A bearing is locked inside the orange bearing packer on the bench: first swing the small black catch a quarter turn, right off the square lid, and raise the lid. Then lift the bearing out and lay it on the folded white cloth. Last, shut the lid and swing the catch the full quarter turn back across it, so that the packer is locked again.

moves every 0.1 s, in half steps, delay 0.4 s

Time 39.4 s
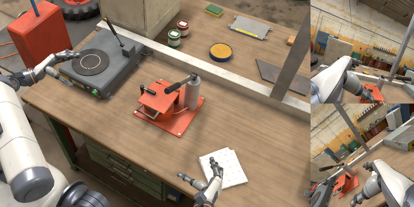C553 R527724355459534584591505542096t515488623i521606624m504606625r487607622l472604602e472741277 L418705446593536498481542411096t515512623i521394624m504394625r487393622l472396602e338734377

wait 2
Li501500500r500511501l500502501
Li502500500m501500500r500542494l502524507
Lm502500500r502564467l506554496
Lr503552448l507562468
Li501500500r502525456l504538454
Ll502512462
Lr500500495l500500484
Lt500499500i500501500m500501500r500499495l501500494
L510494499501500510500t500488501i500515501m500512500
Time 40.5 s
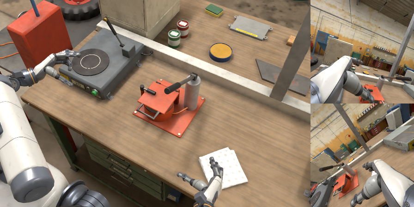C553 R527724355459534584591505542096t515488623i521606624m504606625r487607622l472604602e472741277 L418705446593536498481542411096t515512623i523394624m506394625r490460581l478458587e338734377

L526484500500500526500i500515501
L539478501502500534500t500486501i500513500m500512500
L547480500503498537500t500488500i500511500m500512500
L551486501508498537500t500487500i500512500m500512500
L556492501513498536500t500487500i500510500m500512500
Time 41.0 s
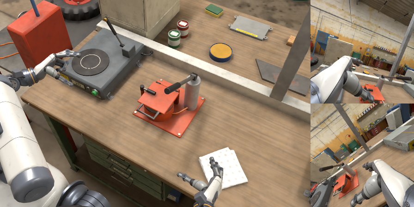C553 R527724355459534584591505542096t515488623i521606624m504606625r487607622l472604602e472741277 L419704446591541498479541411089t515506624i524404626m506400625r490460567l479461559e336730382

L558500500517496534500t500495500i500505500m500505500
L562504498520496533500t500497500i500502500m501505500
L566508500521498531500t500501500m500501500
L567514501523496531500t500495499i500504499m500504499r500500498l500500499
L567520501523496531500t500501500i500501500m500501500r500500499l500500501
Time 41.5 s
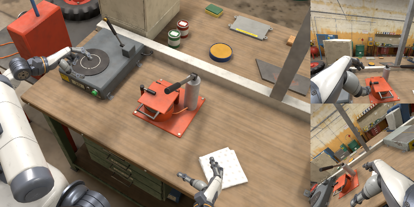C553 R527724355459534584591505542096t515488623i521606624m504606625r487607622l472604602e472741277 L433702447570571505467538414050t515486624i524422625m506419625r490460567l479461559e341717401

L566522500524496529500t500494500i500503500m500504500l500499500
L563526504524498529500t500500501i500498500m500500501l500500501
L562530505526498530500i500499500
L562534505526498530500t500502500m500499500
L560538506523498531500
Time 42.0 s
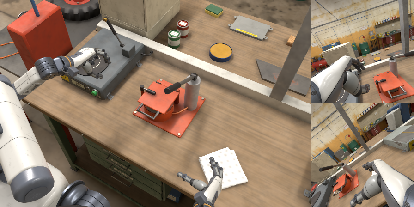C553 R527724355459534584591505542096t515488623i521606624m504606625r487607622l472604602e472741277 L450706448546586523458544421046t515484624i524424625m506423625r490460566l479461559e362716412

L558544509523500531500
L554548512522500532500
L550550514521502531500
L546554516519506530500
L541558521518508532500
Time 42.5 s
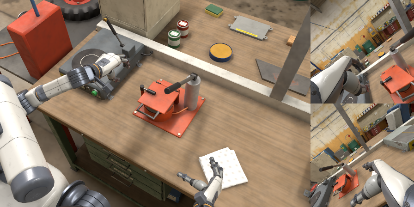C553 R527724355459534584591505542096t515488623i521606624m504606625r487607622l472604602e472741277 L464715451522588541447546429046t515484625i524423625m506423625r490460566l478461560e381715414

L538562523515508533500
L532564524515512533500
L528566524513514532500e530492493
L524568526512516531500
L518566528512516531500
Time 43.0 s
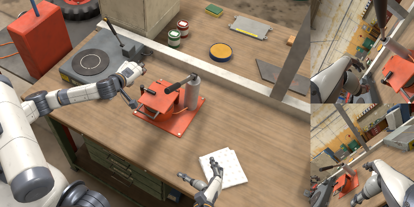C553 R527724355459534584591505542096t515488623i521606624m504606625r487607622l472604602e472741277 L477731457495582557430538440046t515484624i524423625m506423625r490460566l478461560e395714412

L515562525508516529500
L513554522507516523500
L507538516505512515500
hold
hold
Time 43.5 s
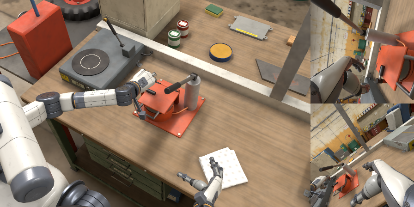C553 R527724355459534584591505542096t515488623i521606624m504606625r487607622l472604602e472741277 L482746464482572567415522453046t515484624i524423625m506423625r490460566l478461560e404713409

hold
L499504502
L503522511
L507538519
L506544513
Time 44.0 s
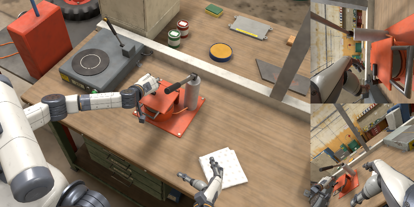C553 R527724355459534584591505542096t515488623i521606624m504606625r487607622l472604602e472741277 L483753466480568570410516459046t515484624i524423625m506423625r490460566l478461560e406713408

L502540501
L492528483500508500500
L484512469500516500500
L471504466500524500500
L463504465499532502500e411506535
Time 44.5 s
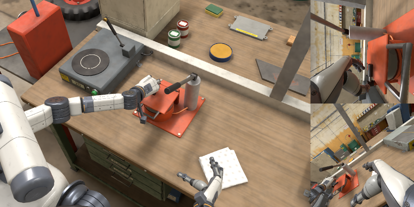C553 R527724355459534584591505542096t515488623i521606624m504606625r487607622l472604602e472741277 L484762469479568570410515459046t515484624i524423625m506423625r490460566l478461560e410715404

L455502475499534502500
L451502484497532501500i500503500
L450502493498530499500i500504500
L451502500500528500500i500505500
L456502506499524502500i500506500
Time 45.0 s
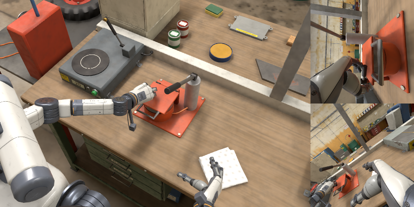C553 R527724355459534584591505542096t515488623i521606624m504606625r487607622l472604602e472741277 L478763462494568573404515478048t515484624i523420625m506423625r490460566l478461560e390718411

L465500511499518502500
L474500512i500504499
L482500510m500502499
L488502509m500504499
L490502508500498500500i499506499m500506499
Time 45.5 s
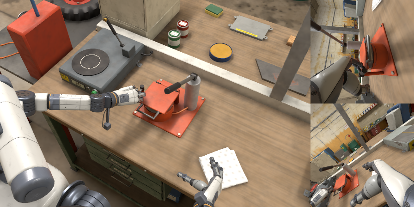C553 R527724355459534584591505542096t515488623i521606624m504606625r487607622l472604602e472741277 L467763461513568572401515504047t515484624i524422626m506421626r490460566l478461560e373714415

hold
Li499507499m501508499
L492500505500496500500t500495500i499503500m500503499
L496490495494490491500i499501500m500501500
L499478486486482480500i499500500
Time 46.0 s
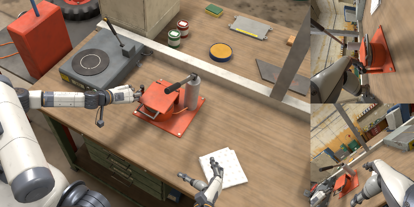C553 R527724355459534584591505542096t515488623i521606624m504606625r487607622l472604602e472741277 L465763461516568571402516507050t515484624i525420625m506418626r490460566l478461560e370713415

L507468476486478473500t500496500m500499500
L513472471484478472500t500498500i500501500m500502500
L518480467484480472500t500493499i500504500m500505499r500500499l501500498
L518492467485480470500t500499500i500505500m500505500r500500501l501500500
L519502465485480470500i500505500m500505500e512546465
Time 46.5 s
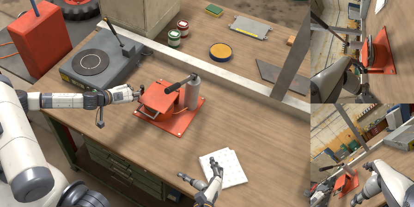C553 R527724355459534584591505542096t515488623i521606624m504606625r487607622l472604602e472741277 L465760459517571568403526497044t515480624i524421625m506420626r490460566l478461560e368717413

L520508463484480472500i500505500m500504500r500500501l500500501
L523508462484480472500i500505500m500505500
L521512461484480472500t500494499i500502500m500502500r500500499l500500499
L521512461484480472500t499500500i500501500m500502500r500499500l501500500
L521512461486480473500t500501500l501500500
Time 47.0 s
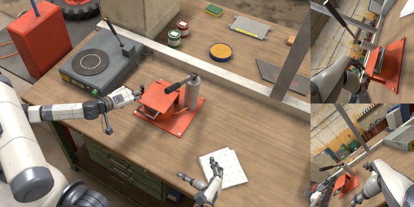C553 R527724355459534584591505542096t515488623i521606624m504606625r487607622l472604602e472741277 L469757450525575562417549474036t515476624i524426625m506425625r490460566l479461560e370729404

L523512467486480473500l500500501
L520516475486482473500
L521524489490488482500
L521530504495494492500t500495500i500505500m500505500r500501500e526504488
L520532517
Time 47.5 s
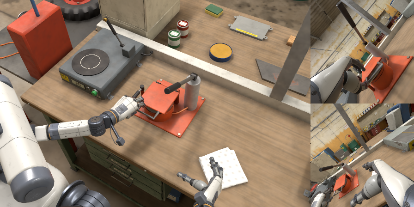C553 R527724355459534584591505542096t515488623i521606624m504606625r487607622l472604602e472741277 L476760439535575556441564450032t515476624i524429625m506429625r490459566l479461560e377741390

L516530519
L509518512t500496499r500500499l500500499
Lt500501500
Lt500496499i500502499m500502499
Lt500498500i500504500m500504500
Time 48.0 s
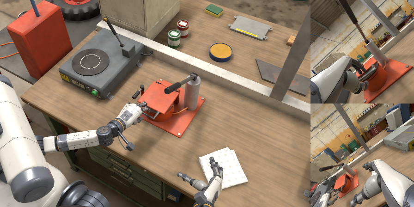C553 R527724355459534584591505542096t515488623i521606624m504606625r487607622l472604602e472741277 L481768440538575555450566444023t515472624i524434625m506434625r490460566l479461560e384743385

L500500500t500497500i500504500m500504500r500500501
Lt500498501m500504501
Lt500498500i500504500m500504500
Lt500497500i500504500m500505500
Lt500496500i500504500m500505500
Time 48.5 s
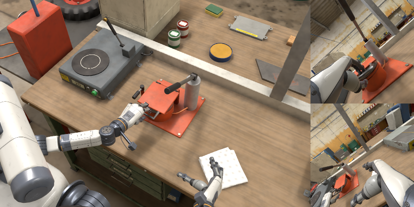C553 R527724355459534584591505542096t515488623i521606624m504606625r487607622l472604602e472741277 L482769440538575555450566444016t515469624i524438625m506438625r490460566l478461559e385743385

Li500505500m500505500
Lt500496500i500505500m500505500
Lt500496500i500499500m500505500
Lt500496500i500499499
Lt499496500m500501499
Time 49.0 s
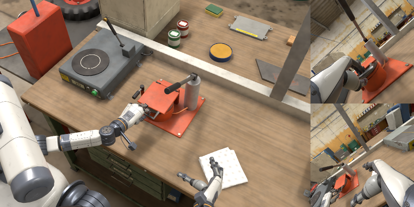C553 R527724355459534584591505542096t515488623i521606624m504606625r487607622l472604602e472741277 L482769441538575555450566444007t515465624i524442626m506444625r490460566l478461559e385743385

Lt500498499i499504499m500502499
Lt501492497i499507498m500505497r500499498l501500499
Lt502487494i498510497m499508496r500500497l501500497
Lt501485494m499509495
Lr500500497
R498504499 L499496497t501489496i498509497m500507497r500500497l501499497
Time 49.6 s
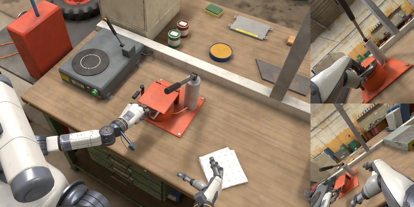C553 R527724355459534584591505542096t515488623i521606624m504606625r487607622l472604602e472741277 L482769441538575555450566444000t516460624i524443625m506449625r490460565l479461559e385743385

R500512500e500512500 Lr500500497e497510505
R500520500e503522499 L499496497t500489496r500500497e495520509
R500524500e503528499 Lr500500497l500500498e495526509
R499530497e500532500 Le495528509
R499534497e500536500 Le495530511
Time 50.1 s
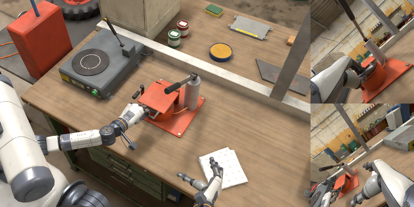C553 R527726355459534584591505542096t515488623i521606624m504606625r487607622l472604602e472742277 L482769441538575555450566444000t516457623i523444625m507451625r490460561l479460554e385743386

R498538499e500540500 Li499508497r500499498l500499499e496532514
R500538500e500540500 Le496534514
R500538500e500538500 L499496497e497532512
R500534500e500536500 Li499509497r499499499l500499499e500530512
R498528499e500530500 L499496497e499524509
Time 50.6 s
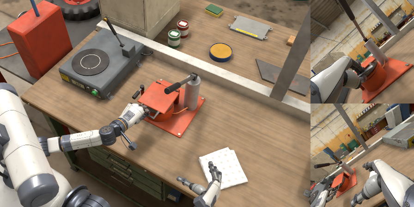C553 R527736355459534584591505542096t515488623i521606624m504606625r487607622l472604602e472751277 L482769441538575555450566444000t516457623i523445625m507451625r490460558l479460552e384751389

R498524499e500524500 L499498497e499520509
R501518498e500516500 Lr500498499e499514506
R501510498e500510500
hold
hold
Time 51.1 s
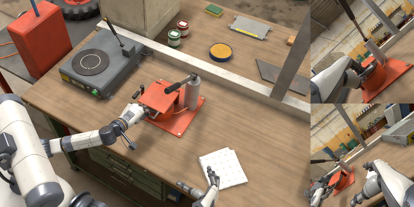C553 R527743355459534584591505542096t515488623i521606624m504606625r487607622l472604602e472760277 L482769441538575554450566444000t516458623i524445625m507451625r490459557l478458551e384758391

L501494498
L502474501501502498500
L504448505502504497500
L507426511502506497500
L512418519502506497500
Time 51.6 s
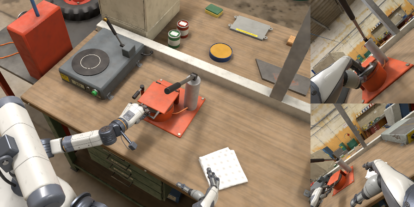C553 R527744355459534584591505542096t515488623i521606624m504606625r487607622l472604602e472761277 L482769441538575554450566444000t516458623i524445625m507451625r490457556l478458551e384759392

L517416527502506497500t499488496e516462543
L521418534502506497500
L526422542502506497500
L528426545503506495500
L533432553505506496500t499488495m499506497
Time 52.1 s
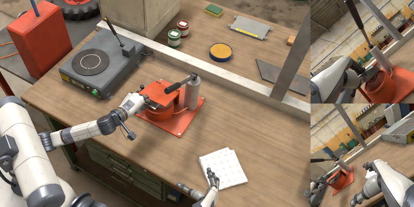C553 R527744355459534584591505542096t515488623i521606624m504606625r487607622l472604602e472761277 L485751445542573554450568447000t516457623i524446625m506452624r490457556l478458551e387753399

L536438560
L539448563504502498500
L541454567507502497500
L543464571507502497500
L542472573507502497500t498487495i498506498
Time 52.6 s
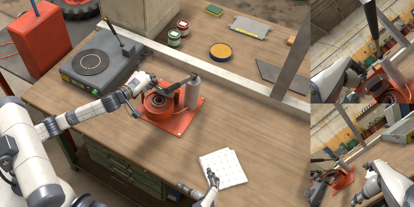C553 R527744355459534584591505542096t515488623i521606624m504606625r487607622l472604602e472761277 L494732460546571553449570451000t516457623i524447625m506452624r490457556l478458551e396740408

L539482566505502499500
L533488558505502499500
L526494546e552436487
L519496535504500498500t499489496i499505498m499504498e548436483
L508494521t499496498i500502499m500502499
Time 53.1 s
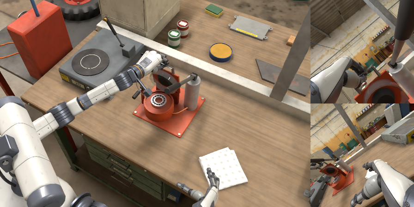C553 R527744355459534584591505542096t515488623i521606624m504606625r487607622l472604602e472761277 L506726479548568555448573455000t516458623i523447625m506453624r490457556l478458551e409725410

Lt500501500i500499500m500499500
L496492502t500502500i500496500m501496500
L496494500t499503499i500494500m500494500
Lt498511500i500488501m500483501r500501502l501502502
Lt498512499m500485501r500502506l501502506
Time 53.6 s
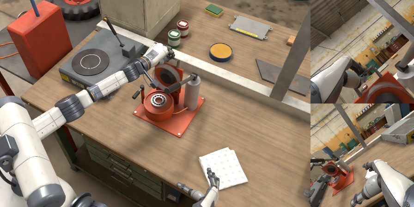C553 R527744355459534584591505542096t515488623i521606624m504606625r487607622l472604602e472761277 L509726485549567556449574456000t517460624i524447625m506453624r490457556l478458551e419713406

Lt498512499m500488501r500501504l500501504
Lt499503500r500503504l500501503
Lt500498501r500502504l500500502
hold
Ll500500502
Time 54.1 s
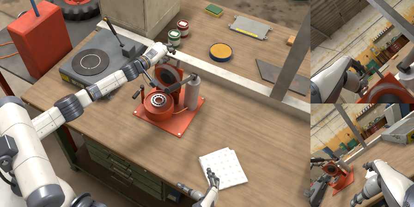C553 R527744355459534584591505542096t515488623i521606624m504606625r487607622l472604602e472761277 L509725484549567556449574456024t515475624i523435626m506435625r490459561l479460555e419713407

L500504500t500499500r500499502l500500502
hold
hold
Ll501500501
hold
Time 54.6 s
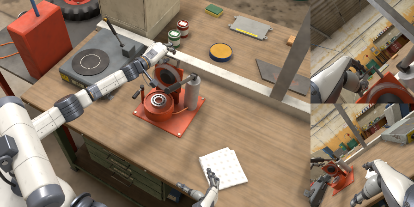C553 R527744355459534584591505542096t515488623i521606624m504606625r487607622l472604602e472761277 L509725485549567556449574456024t515473625i523434626m506434625r490461565l478461558e419713407

hold
Ri501500500r500494501l500499500
Ri502500500m501500500r500467498l502482507
Rm502500500r502438474l505451500
Rm502500500r502444453l507437475
Ri501500500r503468451l505456455
Rl503483458
Rr500499491l500499479
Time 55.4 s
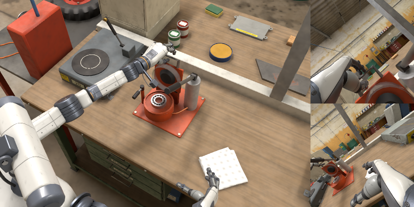C553 R527744355459534584591505542096t515488623i523605624m505606625r487556609l474569608e472761277 L509726485549567556449574456023t515473625i523434626m506434625r490460566l479461560e419713407

Rr501500498l501500496
R494502513498500499500t500510501i500492501m500489500r500501496l501501498 L496492495t500504500i500495500m500496500
R487504537496498495500t500511501r500501496 L485480482e453520530
R477508565492498490500t500508501i500493501m500495500 L468472476
R468510586487496487500t500501500i500499500m501500500l500500499 L446472481501500503500i500499500
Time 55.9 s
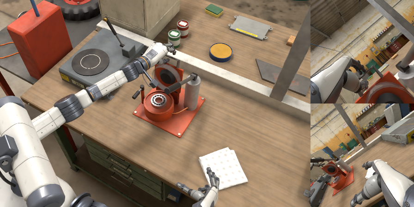C553 R527744355459535584591505542096t515488623i524605624m506606625r490539570l479538562e472761277 L509725484549567556449574456024t515473625i523434626m506434625r490460566l479461560e419713407

R466512599485496486500t500505501i500496500m500497500r500500499l500500499 L427476488
R464514602485496486500t500501500i500498500m500497500e530510554 L415486497502500504500
R464512602487496487500t500505500m500498500e528512566 L411490504502500504500
R464512602487498487500t500499500e525510574 L409492508502500504500
R465514603486498484500e521506581 L408490509502502504500
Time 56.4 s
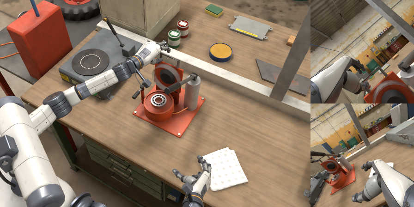C553 R520748375460547579589500545081t515499625i524595626m506596625r490540566l479539559e477762283 L495718480548567557448574457032t515476625i523430626m506430625r490460566l479461560e401719416

R464514602486496484500e516502589 L410492509501500505500
R463514604485496486500e511498593 L420490508502500504500
R464514605485496486500e504494596 L440494506
R468514598487498487500 L462496505501500503500
R473512582490502489500e504486570 L485498502
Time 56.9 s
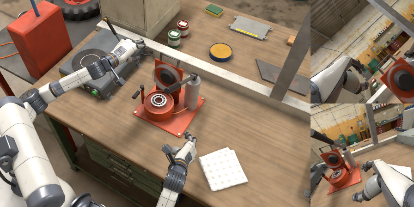C553 R511751400464560571587495548081t515499625i524595626m506595625r490540566l479540559e483764303 L473716481545567559446573459032t515476625i523430626m506430625r490460566l479461560e377721420

R477508573493502493500e552464538
R479506565494504494500e602430518
R489508549495510497500e617404508
R493510535497512501500e598398515
R497510531499514502500e576398525
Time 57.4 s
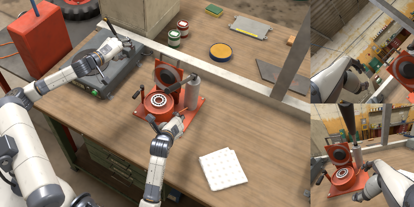C553 R501755426470571563586492550081t515499625i524595626m506595625r490540566l479540559e488760323 L464715482544567560444573460032t515476625i523430626m506430625r490460566l479461560e368720420

R501510529499514502500e548408536
R500508531497514501500e522428544
R495510544497518501500e497446562
R487514572498526499500e467454597
R485512587498532499500e441466609
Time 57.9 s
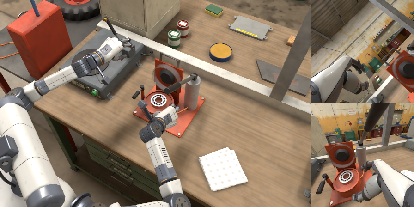C553 R500757435477572565591492542081t515499625i524595626m506595625r490540566l479540559e511734330 L465715482544567560444573460032t515476625i523430626m506430625r490460566l479461560e369720420

R486508576498528499500e433482590
R489506549498518499500e448484562
R494504522e474494527
Re493500507
hold
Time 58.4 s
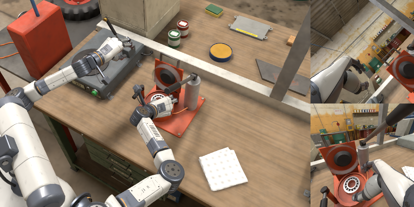C553 R497760454493574567598492519081t515499625i524595626m506595625r490540566l479540559e501724352 L464715482544567560444572459032t515476625i523430626m506430625r490460566l479461560e369720420

hold
hold
hold
L500498500
hold
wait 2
